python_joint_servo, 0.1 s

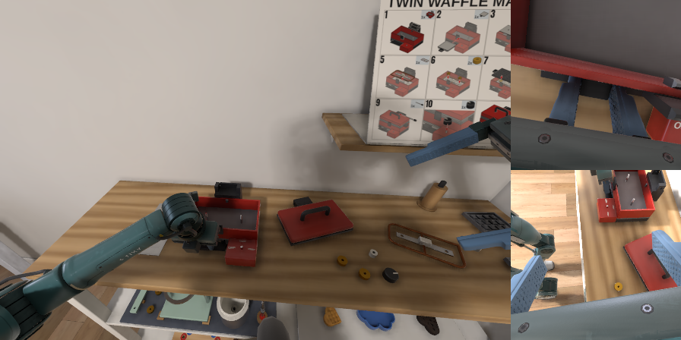R joints 40 66 4 128 -55 91 -38, 312 -213 357, 15 74 -66, 96 4 26, 110. L joints 33 39 -48 117 -140 97 53, 431 177 21, 27 -1 -96, -2 -100 1, 29. Torso joints 437. Base. Head 4 36. Camera 117 6 521, 81 6 -58, 7 -100 0
right.servo_j([0.699, 1.159, 0.069, 2.230, -0.964, 1.594, -0.657])
right.gripper.move(0.110)
left.servo_j([0.584, 0.676, -0.831, 2.036, -2.447, 1.690, 0.918])
left.gripper.move(0.029)
torso.move(0.437)
base.move(0.000, 0.000, 0.000)
head.move(0.073, 0.621)

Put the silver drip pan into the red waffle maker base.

right.servo_j([0.705, 1.159, 0.063, 2.229, -0.966, 1.593, -0.656])
left.servo_j([0.589, 0.672, -0.828, 2.016, -2.446, 1.682, 0.914])
left.gripper.move(0.001)
head.move(0.073, 0.624)
